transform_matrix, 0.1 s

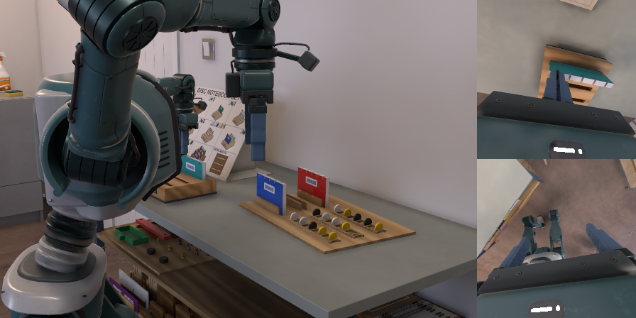R 290 -200 338, 0 0 -100, 0 -100 0, 110. L 151 764 118, -1 0 -100, 51 -86 -1, 3. Base. Camera 203 -1163 546, 6 97 -23, 100 -6 0
right matrix: 1.000 -0.001 0.001 0.290 -0.001 -1.000 0.002 -0.200 0.001 -0.002 -1.000 0.338; gripper: 0.110
left matrix: 0.860 0.510 -0.012 0.151 0.510 -0.860 0.002 0.764 -0.010 -0.008 -1.000 0.118; gripper: 0.003
base: 0.000 0.000 0.000

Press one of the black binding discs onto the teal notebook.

left matrix: 0.860 0.510 -0.010 0.151 0.510 -0.860 0.001 0.764 -0.008 -0.006 -1.000 0.116; gripper: 0.000
